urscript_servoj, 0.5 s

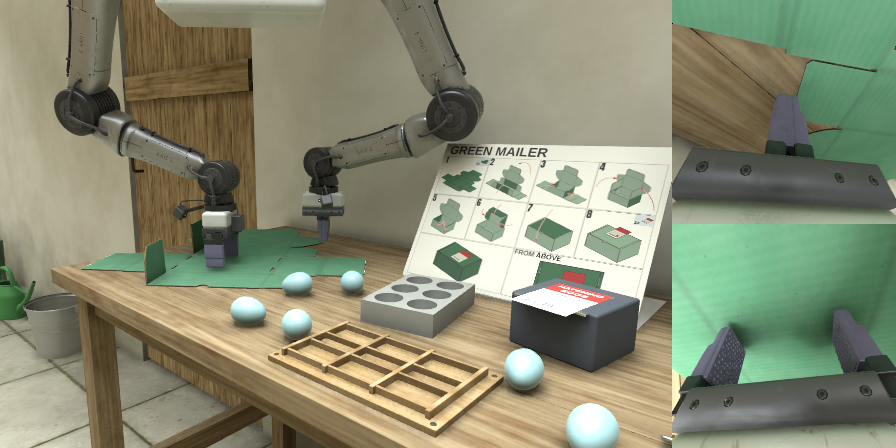R joints -28 23 -67 99 -19 -68 -5, -49 -71 21, 0 0 -100, -99 17 0, 90. L joints 2 32 -123 104 -16 -76 -68, -138 156 47, 0 0 -100, -17 -99 0, 0. Torso joints 602. Base. Camera 1044 96 291, -98 7 -18, 8 100 0
servoj([-0.4886, 0.4062, -1.1688, 1.7357, -0.3258, -1.1952, -0.0932]) # right
rq_move(10) # right
servoj([0.0316, 0.5633, -2.1434, 1.8158, -0.2745, -1.3209, -1.1785]) # left
rq_move(255) # left
set_torso([0.602])
set_base([0.000, 0.000, 0.0000])

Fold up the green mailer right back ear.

servoj([-0.4777, 0.3893, -1.1666, 1.6838, -0.3239, -1.1618, -0.0883]) # right
servoj([0.0272, 0.5224, -2.1255, 1.6901, -0.2561, -1.2312, -1.1661]) # left
rq_move(254) # left
set_base([0.000, 0.000, -0.0001])
